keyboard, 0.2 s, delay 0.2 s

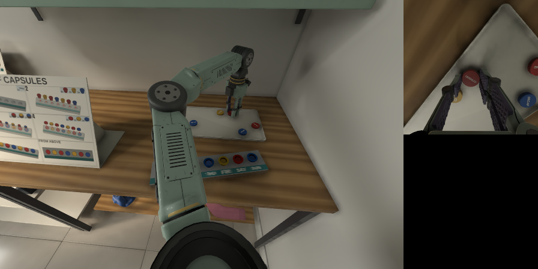R 148 419 595, 0 100 1, 57 1 -82, 35. Base. Head 6 45. Camera 1247, 0 70 71, 100 0 0

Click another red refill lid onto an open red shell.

> a1 r14 s2 x35
